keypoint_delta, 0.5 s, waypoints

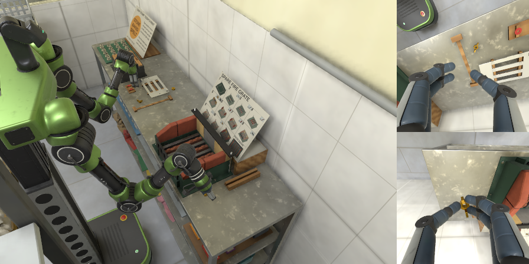R 48 1012 646, 24 96 17, -57 0 82, 8, tips 0 -12 144, 12 12 146, -12 13 146. L -383 1062 1482, 11 99 -3, -6 4 100, 28, tips 0 22 145, 12 -22 146, -12 -23 146. Base. Camera 1247, 1 71 70, 100 -1 0

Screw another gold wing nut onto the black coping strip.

R500500500496500506505500493t500506498i500497498m500493497 L501631550485502499464501491t500502501i500499501m500500501 B500500500
